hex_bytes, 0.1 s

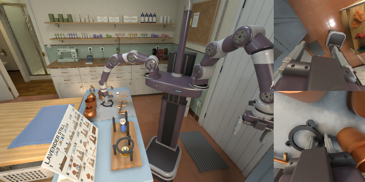R -330 724 1099, 0 100 0, -67 0 74, 35. L 541 468 419, 0 100 0, -86 0 50, 94. Base. Camera 1585, 0 48 88, 100 -1 0

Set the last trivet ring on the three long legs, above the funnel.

7FD7FD803800800800FFF800800800800800800000800800800
